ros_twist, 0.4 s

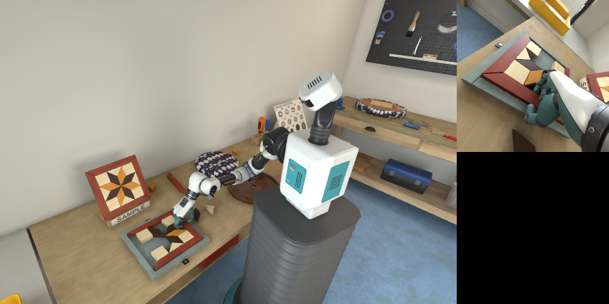R 392 -307 20, -2 4 -100, 96 27 0, 17, tips 17 24 107, 17 69 108, 6 44 69, -10 41 62, -21 39 56. Base. Camera 679 486 884, -46 -74 -48, -87 50 7

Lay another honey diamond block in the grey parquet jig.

twist: {linear: {x: 0.002, y: -0.031, z: 0.078}, angular: {x: -0.10, y: -0.04, z: -0.20}}
gripper: {position: 0.027}
thumb: {thumb_x: -0.002, thumb_y: -0.016, thumb_z: 0.000}
index: {index_x: -0.003, index_y: 0.015, index_z: 0.000}
middle: {middle_x: 0.000, middle_y: 0.000, middle_z: 0.006}
ring: {ring_x: 0.000, ring_y: 0.000, ring_z: 0.004}
little: {little_x: -0.001, little_y: -0.003, little_z: 0.003}
cmd_vel: {linear: {x: 0.000, y: 0.000}, angular: {z: 0.000}}
